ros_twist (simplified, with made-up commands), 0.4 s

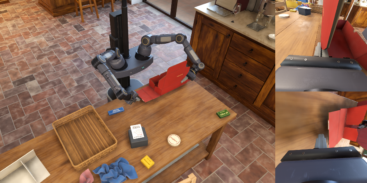R 535 -244 771, -2 71 -71, -2 71 71, 0. L 607 172 819, 1 -96 -29, -100 -2 3, 3. Base. Camera 1558 -955 2112, -58 40 -71, 57 82 0

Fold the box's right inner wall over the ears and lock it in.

right_twist: {linear: {x: -0.002, y: 0.066, z: 0.025}, angular: {x: 0.00, y: 0.00, z: 0.00}}
right_gripper: {position: 0.000}
left_twist: {linear: {x: 0.000, y: 0.000, z: 0.000}, angular: {x: 0.00, y: 0.00, z: 0.00}}
left_gripper: {position: 0.000}
cmd_vel: {linear: {x: 0.000, y: 0.000}, angular: {z: 0.000}}
